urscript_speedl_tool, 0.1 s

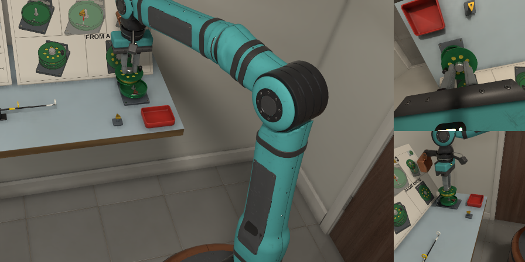R -49 925 1155, 0 100 0, -95 0 -32, 21. Camera 1030, 12 70 70, 99 -16 0

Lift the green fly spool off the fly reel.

speedl(in_tool([0.041, 0.186, 0.082, 0.00, 0.00, 0.00]), a=5)
rq_move(255)
